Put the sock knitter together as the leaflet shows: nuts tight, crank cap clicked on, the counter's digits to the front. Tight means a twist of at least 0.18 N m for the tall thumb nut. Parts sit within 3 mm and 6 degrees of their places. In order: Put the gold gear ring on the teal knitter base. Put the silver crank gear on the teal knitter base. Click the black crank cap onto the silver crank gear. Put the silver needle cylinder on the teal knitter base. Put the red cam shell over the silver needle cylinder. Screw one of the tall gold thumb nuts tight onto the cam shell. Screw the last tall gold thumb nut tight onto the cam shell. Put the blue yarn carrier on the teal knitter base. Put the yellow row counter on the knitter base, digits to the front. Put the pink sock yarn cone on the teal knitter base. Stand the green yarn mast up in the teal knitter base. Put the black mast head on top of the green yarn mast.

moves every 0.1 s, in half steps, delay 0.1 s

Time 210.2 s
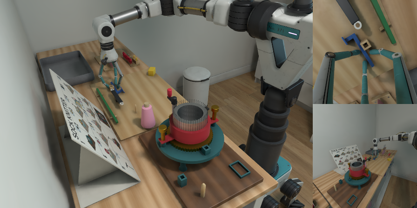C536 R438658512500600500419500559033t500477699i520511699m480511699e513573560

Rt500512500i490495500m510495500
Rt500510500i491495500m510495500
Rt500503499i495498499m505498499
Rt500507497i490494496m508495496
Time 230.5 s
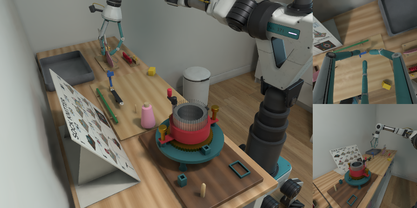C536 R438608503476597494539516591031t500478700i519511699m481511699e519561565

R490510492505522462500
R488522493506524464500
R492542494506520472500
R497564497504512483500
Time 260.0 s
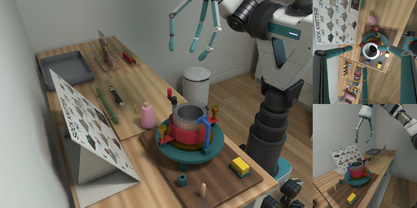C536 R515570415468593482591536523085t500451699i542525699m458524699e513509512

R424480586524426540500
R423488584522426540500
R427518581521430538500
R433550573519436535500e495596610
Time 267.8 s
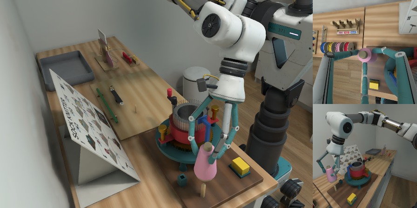C536 R526617351475588461499541591043t500476699i527516699m476514699e507530456

R502518501
hold
hold
R502498500
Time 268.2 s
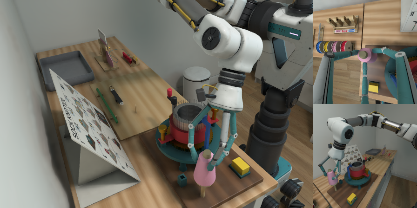C536 R526621351475588461499541591043t500476699i527516699m476514699e506531455

hold
Rt501504499i485493496m512497497
R504500499
R504506501496500499500
R504514501492500500500
R502516501
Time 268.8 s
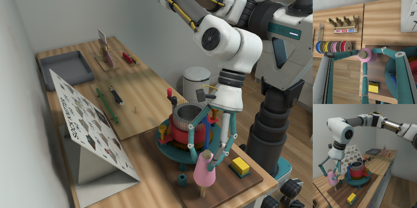C536 R526622351475588459499542591043t500476699i527515699m476514699e506532456

R502514501
R504512499498500500500
R504512501
R502520501
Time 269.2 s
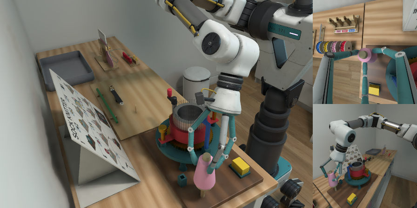C536 R526625351475587457499544590043t500476699i527515699m476514699e505533456

R502528501
R502538500
R502542500
R504546499
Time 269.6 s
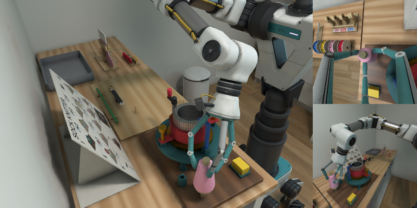C536 R526630351475587457499544590043t500476699i527515699m476514699e504536455

R504544499
R504538499e499516488
R502526500
R502514500
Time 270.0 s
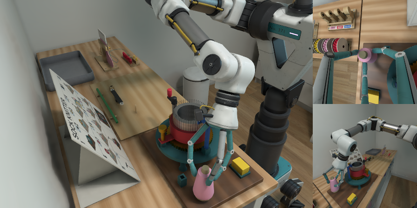C536 R526638351475587457499544590043t500476699i527515699m476514699e504539452

hold
R502500500
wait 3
Rt500503499i488495497m510498498
Rt500501500i496498499m503499499
Rt500499500i501500500m499500500
Rt500499500i501501500m499501500
Rt500498500i501501500m499501500
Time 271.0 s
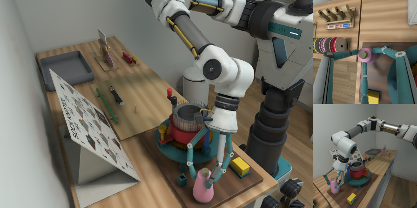C536 R526639351475587457499544590046t500474699i529516699m474515699e504539452

Rt500498500i502501500m498502500
Rt500493500i504503500m495503500
Rt500487500i509506500m490506500
Rt500485501i510506500m490506500
Ri506503500m493504500
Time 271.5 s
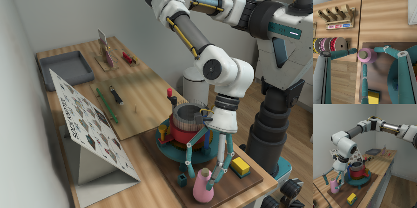C536 R526639351475587457499544590069t500461699i537521699m465521699e504539452

Ri501500500
hold
R504496501t500499500i499500500
R508486506
R511472514
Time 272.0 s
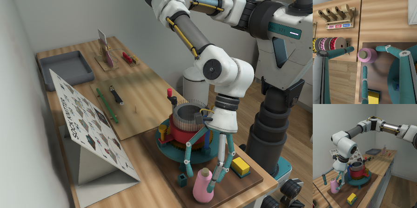C536 R526638351475587457499544590075t500456700i538522699m463522699e504539452

R515456521
R518448524
R515452521
R512462518
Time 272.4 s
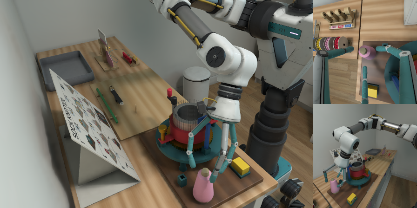C536 R528631355475586457499545590075t500456700i538522699m463522699e504534456

R509478510
hold
hold
hold
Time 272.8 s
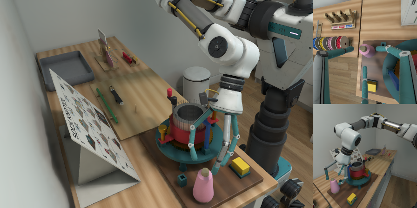C536 R529628356475587457499544590075t500456700i538522699m463522699e504533458

R502476500t500503500i498499500m502498500
R502450500t500509500i493496500m507496500
R502414500t500512500i490494500m510494500e508466525
R502392500t500512500i490494500m510494500e511458530
R500372502500498500500t500512500i490494500m510494500e511454538
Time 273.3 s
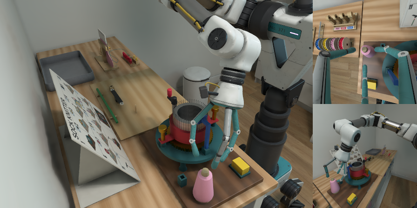C536 R529619356475587457499544590056t500467700i531518700m470517699e505527461

R492368510502494501500t500505500i490494500m509494500e507460546
R473382533509482504500t500506500i496497500m504498500e493474565
R450408557516468508500i496498500m503498500
R428452579523456511500t500506499i495498499m504498499
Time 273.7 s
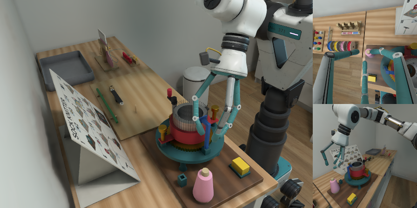C536 R526598360476587458493542591035t500476700i521512700m479512699e505522471

R415490592526448512500t500501500i498499500m502499500
R412518597528444512500
R411528599530442513500
R413530599530442513500e473546585
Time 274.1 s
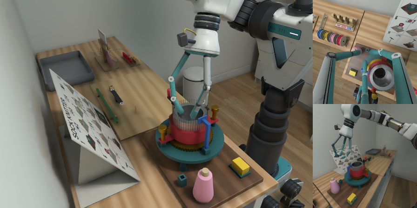C536 R512596376482592464463527589030t500479700i518511699m482511699e498529488

R413532599530442513500e482538578
R414532598528444514500
R414532598528444514500
R412532597528444514500
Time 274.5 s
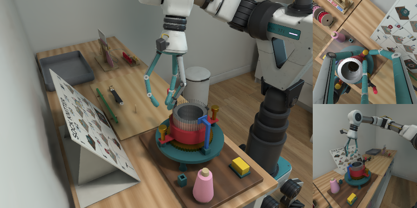C536 R496603394485595475433509574030t500479700i519511699m481511699e495536501

R412532597528442512500
R410532597526440506500
R411532599525440500500e498540560
R411532599524440498500e501534555
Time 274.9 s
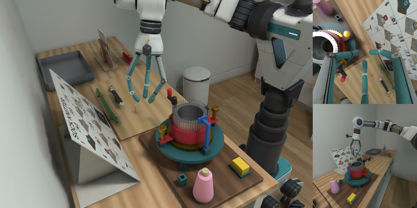C536 R481608411486598484412495547030t500479700i519511699m481511699e494543513

R411532599522440497500e503528547
R412530597522438497500
R413530599522438497500
R412532597522438499500
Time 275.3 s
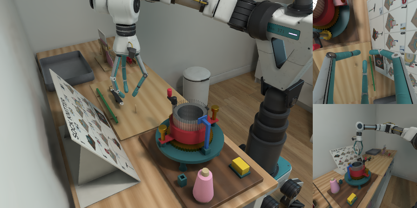C536 R465615429493600493401494512030t500479700i519511699m481511699e495548520

R413532599522440499500
R412534597522440499500
R416540594522442497500
R430564578520450497500e497524505
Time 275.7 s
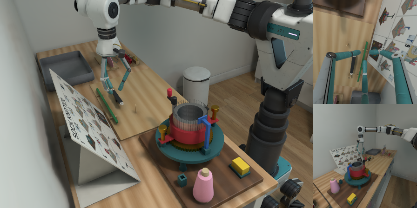C536 R449621447495600504403496475030t500479700i519511699m481511699e494552523

R450588559514462499500e495532503
R473602533508478500500e494534501
R489598515
R500578502
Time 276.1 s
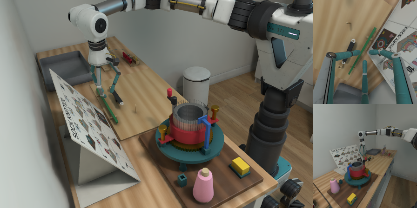C536 R441636457495599510410500456030t500479700i519511699m481511699e493557524

R504556499
R504532499
R504518499
hold
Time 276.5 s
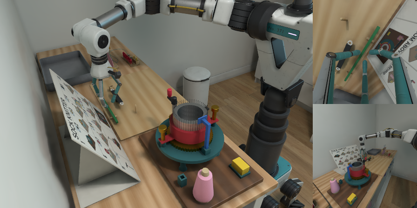C536 R440646457495599511411500455030t500479700i519511699m481511699e493560523

hold
hold
hold
R502510501
R501522504
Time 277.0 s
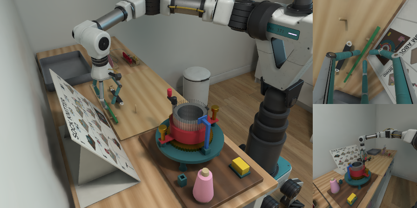C536 R440647457495599511411500455030t500479700i519511699m481511699e493560523

R499536506
R499540506500500502500
R501538504
R502530501
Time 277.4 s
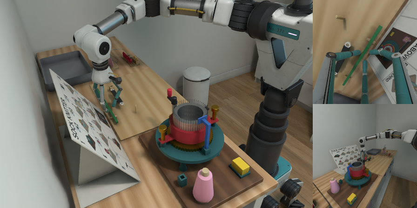C536 R440653458494599511411500455030t500479700i519511699m481511699e493563523

hold
R504506499
hold
hold
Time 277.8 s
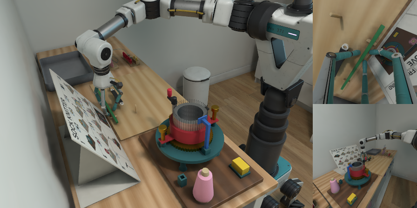C536 R440656458494599511411499455030t500479700i519511699m481511699e492564523

hold
Rt500503500i498499500m502499500
Rt500509500i493496500m507496500
Rt500504500i498499500m502499500
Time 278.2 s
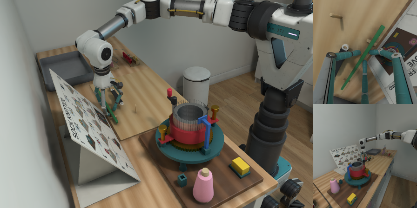C536 R440656458494599511411499455024t500482700i516509699m484509699e492564523

Rt500507498i491495497m509495497
Rt500503500i498499500m501499500
Rt500504501i497498501m503498501
Rt500498500i503501501
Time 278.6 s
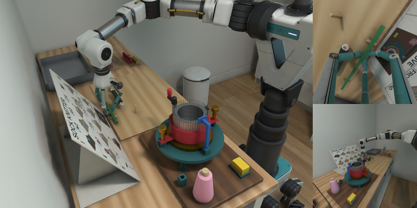C536 R440656458494599511411499455015t500486700i512507699m488507699e492564523

R502498500m503498500
Rt500511496i490493496m509494496
Rt500521493i477487490m520488490
R502494500t500527490i470482485m527483485
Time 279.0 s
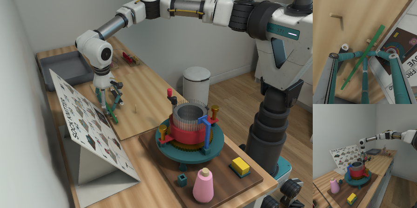C536 R440656458494599511411499455006t500488699i506506697m495506697e492564523

R502476500t500526490i478482488m522482487
R502456500i481482489
R504438499t500525490m521482488
R504430499
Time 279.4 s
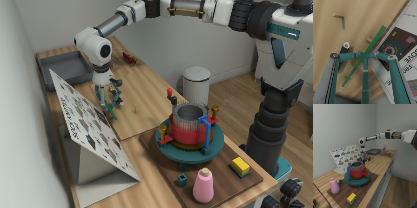C536 R440651458494599511411499455004t500489699i504506697m496506697e493562524

R504424499
R502416500i482481490m520481489
R502400500e506462499
R503382497
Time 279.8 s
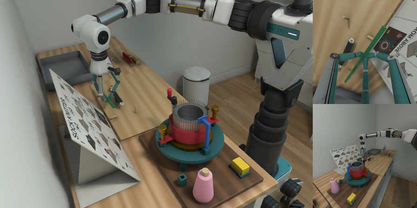C536 R440637458494599510411499455004t500489699i504505697m496505697e494558525

R511368487497500497500i483480489m519480488
R523368474490500494500
R538380452481500490500
R551394437474500486500t500526489m518480488
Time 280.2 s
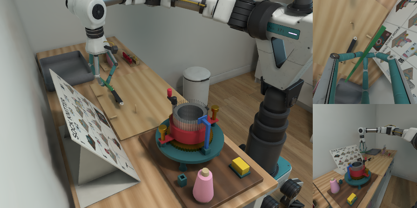C536 R443616454497600505411499455004t500488699i504505697m496505697e495550524

R562410422467500483500i484480490
R567422412462500480500e502494500
R571428409460500481500
R572430407460500481500t500525490i477485488m522485488
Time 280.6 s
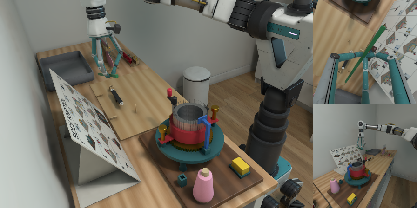C536 R454602438507599484411500455004t500488699i504505697m496505697e495548524

R572430407460500481500
R572432407460500479500
R573432409460500479500
R573434409458500479500i478483488m522483487e494520499
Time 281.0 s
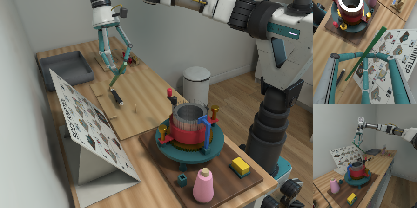C536 R467590421519591462410500456004t500489699i504506697m496506697e495550523

R572434407458500479500e496520499
R572434407458500479500e496522499
R572434407460500479500e494520493
R572436407460498481500
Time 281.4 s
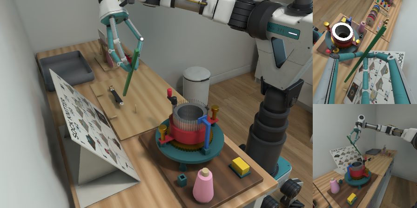C536 R480578404529576442410500456004t500489699i504506697m496505697e494553522

R572434405458500481500
R574438404458500481500
R572438405458500479500
R574438404458500479500e488536476
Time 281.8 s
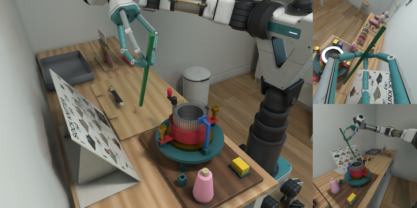C536 R492566386537557426411500455004t500489699i504506697m496505697e492557518

R576438404458500479500
R574448404460500479500
R567490412463500482500
R558540424468500485500
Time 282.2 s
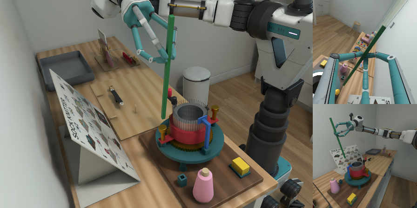C536 R505556369542533416411500455004t500489699i504506697m496505697e490564512

R538588452477500489500i479482487e497598495
R520612479
R507612496
R506602501
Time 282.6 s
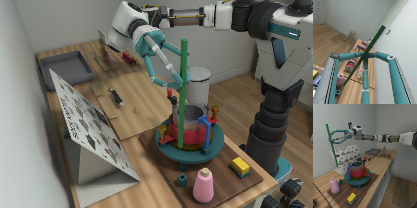C536 R509573363544523413411500455004t500488699i504505697m496505697e489579511

R506588499
R504580499
R504566499
R504550499
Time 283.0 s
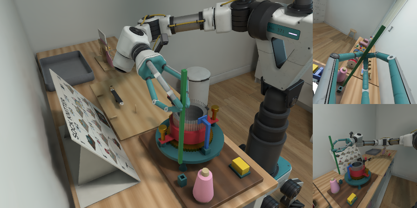C536 R509587363544523413411500455004t500488699i504505697m496505697e491589513

R504532499e503514505
R504518499e503506503
hold
hold
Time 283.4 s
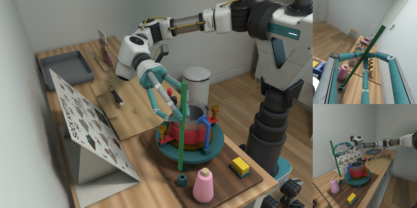C536 R510592363544523413411500455004t500488699i504505697m496505697e491590513

hold
hold
R501502496500494500500
R501506494500486498500e500530473
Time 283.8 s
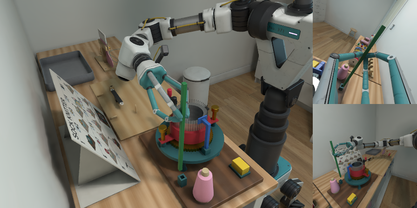C536 R510592363544523413411500454004t500488699i504505697m496505697e491590513

R500512492498476499500
R500514492497472497500e504554446
R501518494495476497500e507550451
R503520495497484497500e510546463
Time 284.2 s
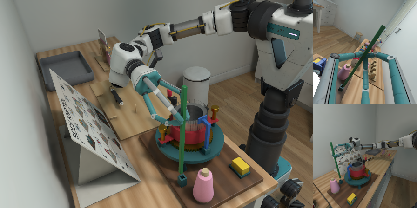C536 R510595362557520420419501442004t500488699i504505697m496505697e492598504

R503518497e509534479
R504512499e507524488
Re505516495
R502502500
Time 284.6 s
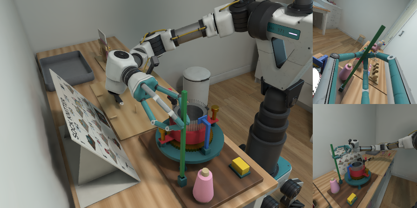C536 R510598362560519422421501439004t500488699i504505697m496505697e493602502

hold
hold
Ri479481488
hold
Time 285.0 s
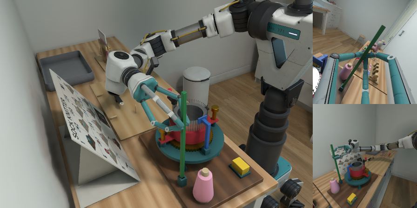C536 R510598362560519422420501439004t500488699i504505697m496505697e493603502

hold
R504498499500504502500i478484488m522484488
R506498501500506502500
R506498501500508500500
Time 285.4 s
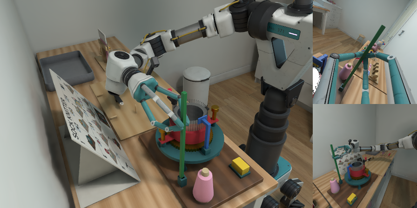C536 R510598361558520421419501441004t500489699i504505697m496505697e493603503

hold
R504498499
hold
hold
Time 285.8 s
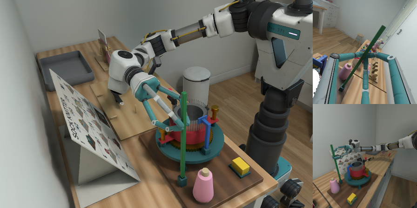C536 R510598361556520420418501443004t500489699i504505697m496505697e493603504

R503496497
R503494497
R503494495
R501494498
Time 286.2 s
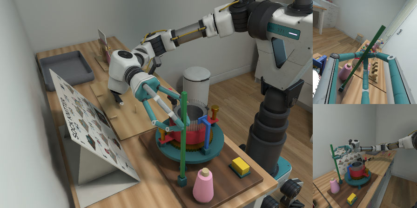C536 R510598361556520420418501443004t500489699i504505697m496505697e493603503

hold
hold
R504496499
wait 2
R505496503500504500500
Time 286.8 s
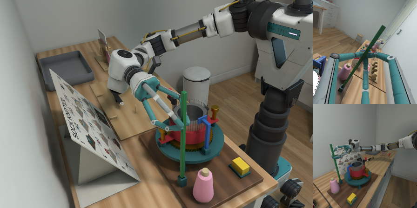C536 R510597361556520420418501443004t500489699i504505697m496505697e493603503

R505494505498508500500
R506492507498508500500
R505494505498506500500
hold
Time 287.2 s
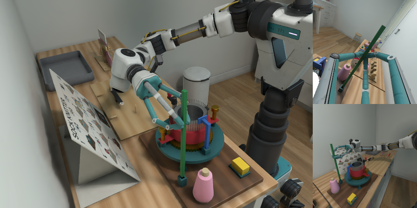C536 R510597362553519417416501446004t500489699i504505697m496505697e494603506

hold
hold
R502502500
R502506500
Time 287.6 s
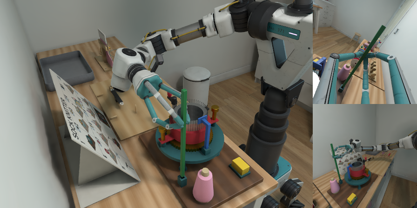C536 R510597362553519417416500446004t500489699i504505697m496505697e494603506

R502510500
R504512499
R504512499
R504508499
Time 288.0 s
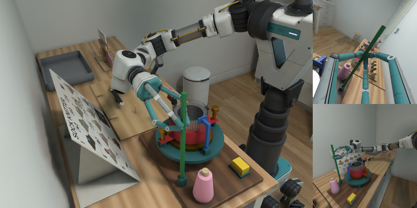C536 R510599362553519417416501446004t500489699i504505697m496505697e494605507

R504504499
hold
hold
hold
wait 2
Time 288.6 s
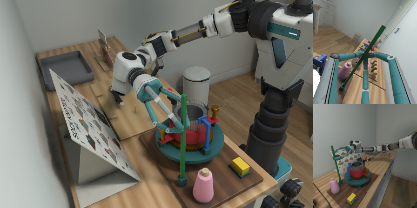C536 R510600362553519417416501446004t500489699i504505697m496505697e494605507

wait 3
R502508500
R502520500
R502530500e510528500
R504530499e512532497
